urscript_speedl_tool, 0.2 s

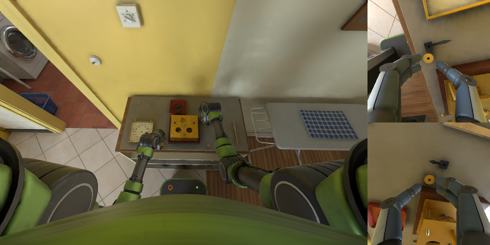R 141 889 490, 0 100 -1, 29 -1 -96, 29, tips 0 -24 145, 12 23 147, -12 23 147. L -150 894 300, 0 100 0, 33 0 94, 29, tips 0 24 146, 12 -22 147, -12 -22 146. Base. Head 0 63. Camera 953, 0 89 45, 100 0 0

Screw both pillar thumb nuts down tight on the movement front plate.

speedl(in_tool([-0.002, -0.002, 0.004, 0.00, 0.00, 0.00]), a=5) # right
rq_move(194) # right
set_thumb([0.000, 0.000, 0.000]) # right
set_index([0.000, 0.000, 0.000]) # right
set_middle([0.000, 0.000, 0.000]) # right
speedl(in_tool([0.000, 0.000, 0.000, 0.00, 0.00, 0.00]), a=5) # left
rq_move(195) # left
set_thumb([0.000, 0.000, 0.000]) # left
set_index([0.000, 0.000, 0.000]) # left
set_middle([0.000, 0.000, 0.000]) # left
set_base([0.000, 0.000, 0.00])
set_head([0.00, 0.00])
